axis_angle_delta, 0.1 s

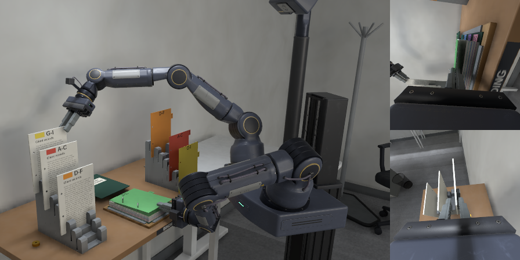R 757 -229 365, 54 46 -71, 62 -78 -3, 18. L 418 -160 54, 62 -78 -5, -3 4 -100, 0. Base. Camera 718 1175 746, -29 -92 -27, -95 29 4

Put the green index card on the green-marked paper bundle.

right position: 0.1 0.1 -0.2; rotation: -0.22 -0.93 -0.28 0.1
left position: 0.0 0.0 0.0; gripper: 0.0
base: 0.0 0.0 0.0
